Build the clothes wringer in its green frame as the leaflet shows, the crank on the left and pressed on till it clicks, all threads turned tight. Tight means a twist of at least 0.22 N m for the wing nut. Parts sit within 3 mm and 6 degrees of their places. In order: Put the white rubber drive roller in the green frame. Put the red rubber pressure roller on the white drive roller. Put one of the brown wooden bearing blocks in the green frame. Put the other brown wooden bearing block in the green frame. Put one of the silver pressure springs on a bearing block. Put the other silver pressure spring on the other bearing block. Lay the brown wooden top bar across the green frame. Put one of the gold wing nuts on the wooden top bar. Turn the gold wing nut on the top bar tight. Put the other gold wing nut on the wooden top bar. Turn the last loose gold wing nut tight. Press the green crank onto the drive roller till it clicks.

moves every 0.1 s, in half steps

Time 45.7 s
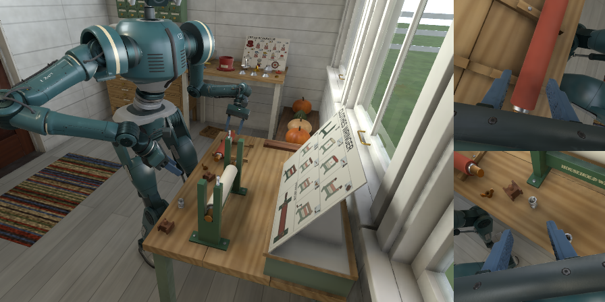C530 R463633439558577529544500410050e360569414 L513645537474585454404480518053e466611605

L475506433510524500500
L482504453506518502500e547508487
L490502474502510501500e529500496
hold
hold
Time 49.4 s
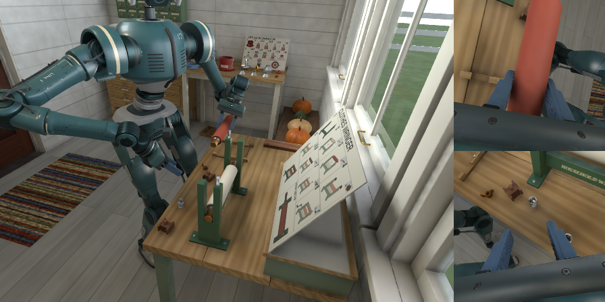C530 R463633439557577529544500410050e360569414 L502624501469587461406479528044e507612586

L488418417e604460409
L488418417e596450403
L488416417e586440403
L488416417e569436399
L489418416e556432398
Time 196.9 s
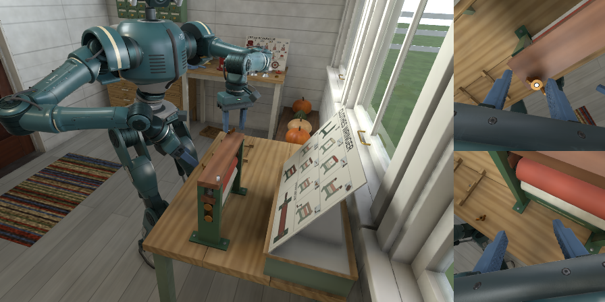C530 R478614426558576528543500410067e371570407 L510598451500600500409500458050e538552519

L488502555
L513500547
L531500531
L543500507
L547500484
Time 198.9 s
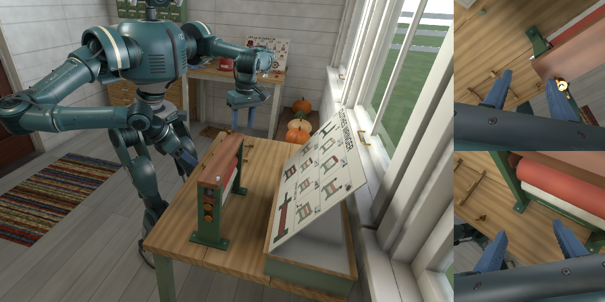C530 R478614427558576527543500410067e371570407 L519598454499600501409500458050e541553525

L499500448
L474500463
L460500482
L455500507
L457500530
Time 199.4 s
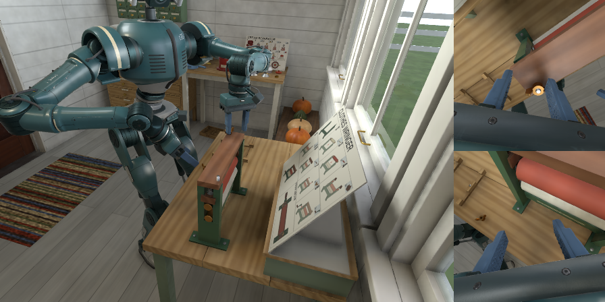C530 R478614427558576527543500410067e371570407 L512598449500600501410500457050e537552518

L474502544
L490502546
L495500525
L491500498
L488504477
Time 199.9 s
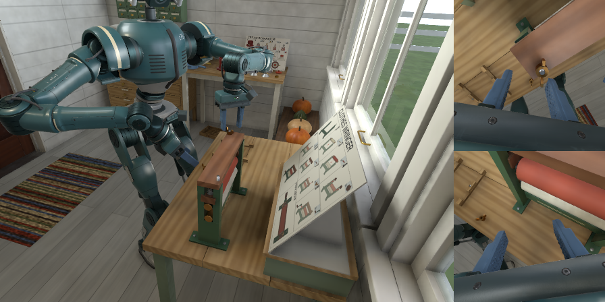C530 R478614427558576527543500410067e371570407 L508599455499600501409500458050e540553523

L490508471
L495510475
L497510485
L499508492
L500504497
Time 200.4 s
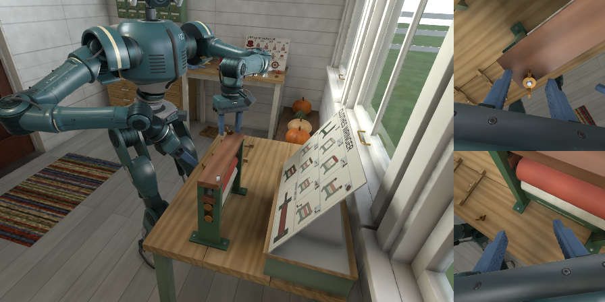C530 R478614427558576527543500410067e371570407 L507601450499600501409500458050e537554518

hold
hold
L500500500500498500460
L500500500500498500460
L500500500500500500460
L500500500500500500461
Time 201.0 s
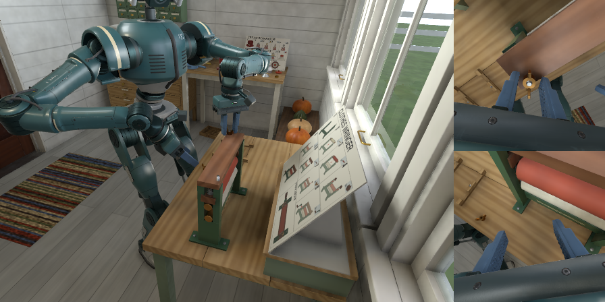C530 R478614427558576527543500410067e371570407 L507601450499600501410500457026e537554518

hold
hold
hold
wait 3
L500498500500520500500
L500498500500540500500
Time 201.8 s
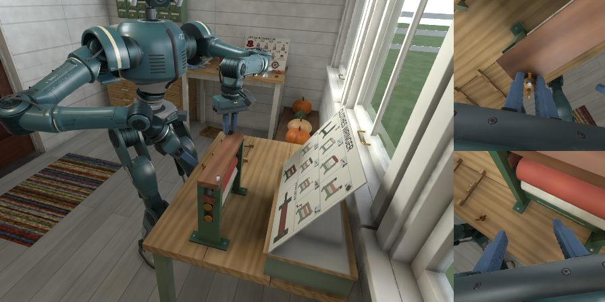C530 R478614427558576527543500410067e371570407 L507601450499600501408500461017e537554518

L500498500500548500500
L499498502500548500500
L500498500500548500500
L500498500500546500500
L500498500500540500500
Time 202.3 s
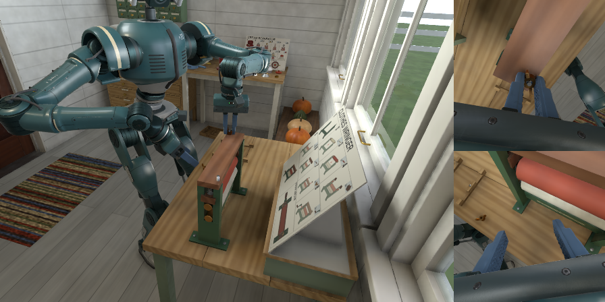C530 R478614427558576527543500410067e371570407 L507601450500600501400500504016e537553518

L500498500499534502500
L500498500499530502500
L500498500500528500500
L500498500500522500500
L500498500500514500500
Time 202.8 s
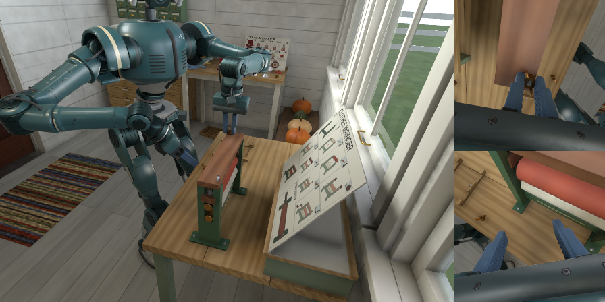C530 R478614427558576527543500410067e371570407 L507601450500600501404499527016e537553518

L500498500500512500500
L500498500500512500500
L500498500500512500500
L500498500500510500500
L500498503500510500500
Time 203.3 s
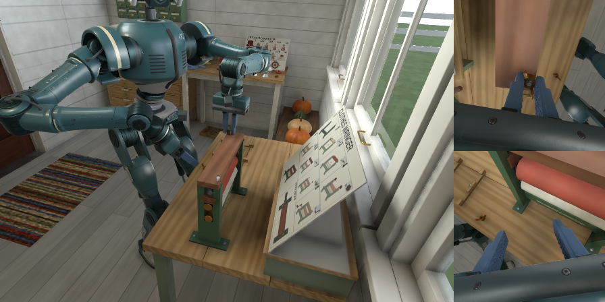C530 R478614427558576527543500410067e371570407 L507601450500600501407499537017e537553518

L500498500500512500500
L500498500500512500500
L500498500500512500500
L500498500500512500500
L500498500500512500500
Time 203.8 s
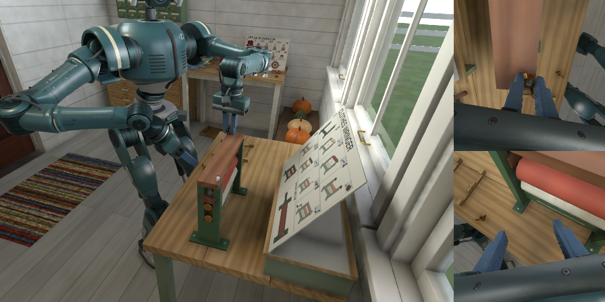C530 R478614427558576527543500410067e371570407 L507601450500600501410499544017e537552518

L500498500500512500500
L500500500500498500500
hold
hold
L500500500500498500500
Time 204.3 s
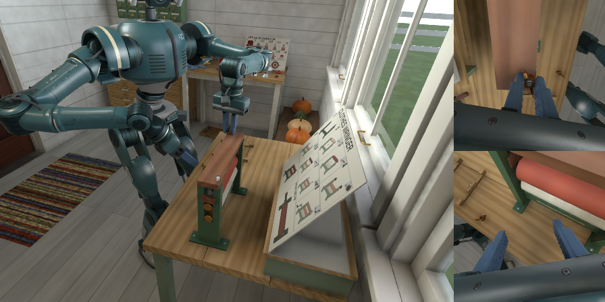C530 R478614427558576527543500410067e371570407 L507601450500600501411499546017e537552518

hold
L500500500500500500516
hold
hold
hold
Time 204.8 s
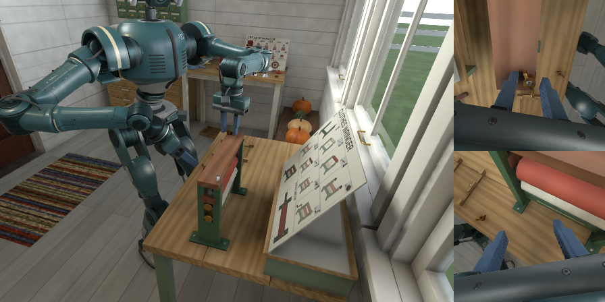C530 R478614427558576527543500410067e371570407 L507601450500600501411499545033e537552518

hold
hold
R502512517500498500488 L502478501500498500500
R503526537500494500500 L505458504496496502500
R504542561500490500500 L518446513486490501500
R505552575500490500500 L532450521476484504500
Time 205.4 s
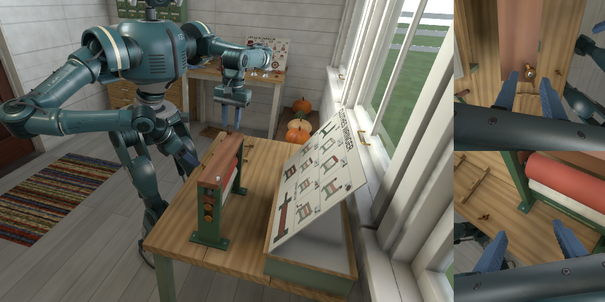C530 R478617432558576529545500411067e373573408 L508595451499600499410500543033e539550521

R506558583501488498500 L539458525472478505500
R507562586501488498500 L542470525471478507500
R505562585500488500500 L542488525469478506500
R507562586500488500500 L542508525469478506500
R507560586501486498500 L542528525471478504500
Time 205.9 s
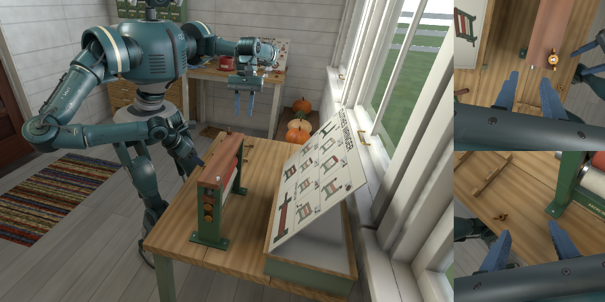C530 R480635456554576536556500417055e380587413 L520588458497595469403504522033e548553542

R505560585501486498500 L542544525471478504500
R506558580500488500500 L544558526469478506500
R505554575500490500500 L544566526469478506500
R504540558500492500500 L542574525472478505500
R502526538500494500500 L539574522475480505500
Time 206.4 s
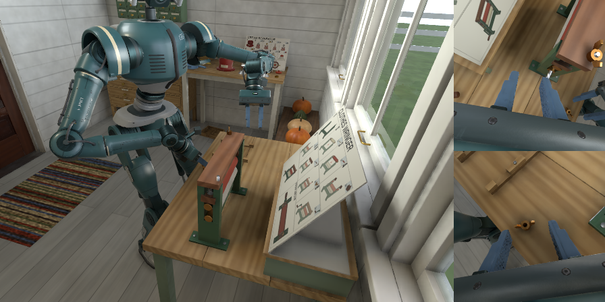C530 R482649476550575542564500423055e387600421 L530601463501585447400503503033e549566566

R502514517 L532560518479486503500
L521540512486490501500
L509520505
hold
L500502500500500500500
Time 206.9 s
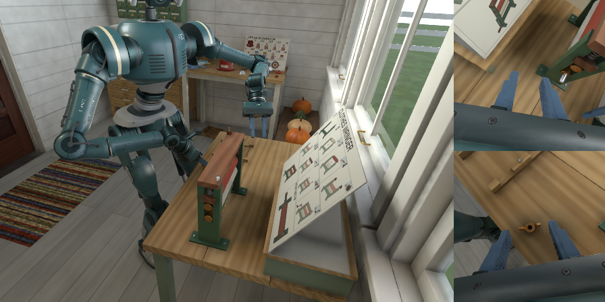C530 R482651479550575543566500424055e388602422 L535613467505577436400500493033e546571575

hold
R502502501
R505512507
R511524512
R513530513
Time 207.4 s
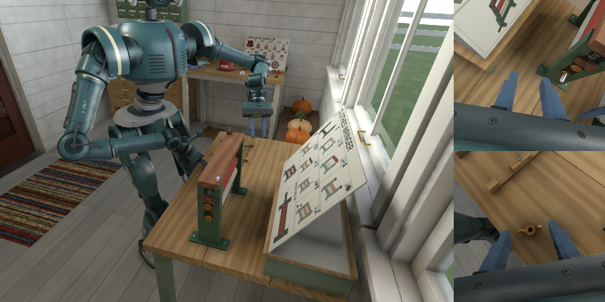C530 R483654480549576543566500425055e390603424 L535613467505577436400500493033e546571575

R513530513
R511528512
R509522508
R505512504
hold
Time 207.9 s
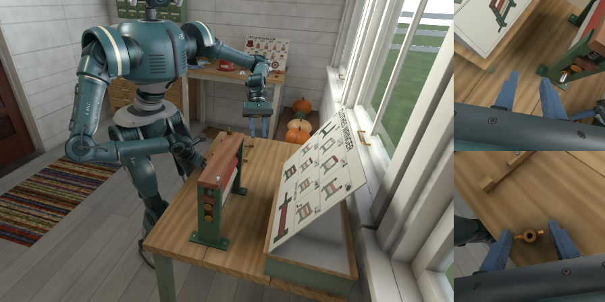C530 R486660483549576543566500425055e392606427 L535613467504577436400500493033e546571575

R500500500
hold
R500500500500498500460
R500500500500498500460
R500500500500500500460
R500500500500500500460
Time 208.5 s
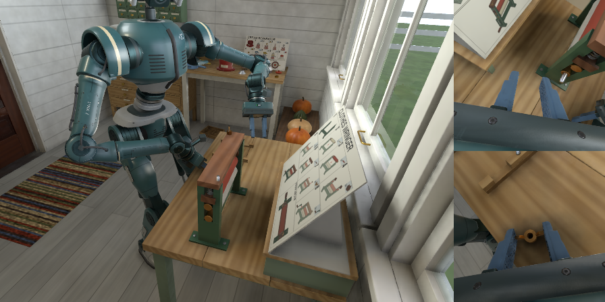C530 R486660483549575543566500425039e392606427 L535613467504577436400500493033e546571575

R500500500500500500490
R501500498500500500490
R501500498500500500490
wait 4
R492482494
R485462487
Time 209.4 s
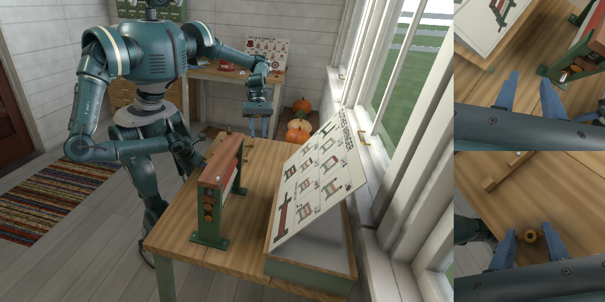C530 R485657482549575543566500425038e392606426 L535613467504577436400500493033e546571575

R481442476500502500500
R481432466500506500500
R487424450500512500500e474458463
R493420440500518500500e474454463
R499418432500522500500
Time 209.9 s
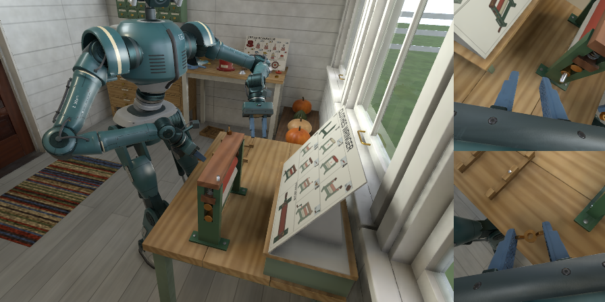C530 R481638469554575538558500418038e385596418 L535613467504577436400500493033e546571575

R501418430500522500500
R502420429500522500500
R502420429500524500500
R503420427500524500500
R506422424500524500500
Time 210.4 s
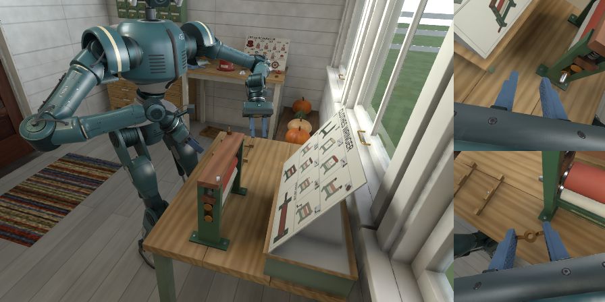C530 R482619452560575527541500409038e379584411 L535613467504577436400500493033e546571575

R510428420500526500500
R513432415500528500500
R516438412500528500500
R520442407500528500500
R524452403500530500500
